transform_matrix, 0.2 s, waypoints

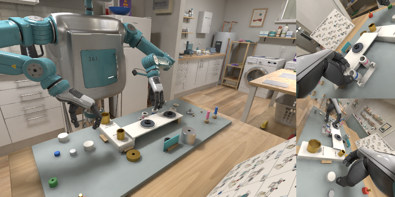R 410 -234 122, 2 2 -100, 71 70 2, 48, tips 15 15 125, 24 78 126, 6 78 126. L 427 110 99, 3 -1 -100, -94 34 -4, 29, tips 15 -25 124, 24 -69 126, 7 -69 126. Base. Camera 898 -439 436, -63 67 -39, 71 70 5
right matrix: -0.703 0.711 0.016 0.410 0.711 0.703 0.016 -0.234 0.000 0.022 -1.000 0.122; gripper: 0.048; thumb: 0.015 0.015 0.125; index: 0.024 0.078 0.126; middle: 0.006 0.078 0.126
left matrix: -0.340 -0.940 0.033 0.427 -0.940 0.340 -0.014 0.110 0.002 -0.036 -0.999 0.099; gripper: 0.029; thumb: 0.015 -0.025 0.124; index: 0.024 -0.069 0.126; middle: 0.007 -0.069 0.126
base: 0.000 0.000 0.000

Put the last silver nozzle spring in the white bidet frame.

right gripper: 0.049; index: 0.024 0.079 0.126
left matrix: -0.348 -0.937 0.033 0.419 -0.937 0.348 -0.014 0.128 0.002 -0.036 -0.999 0.110; thumb: 0.015 -0.025 0.125
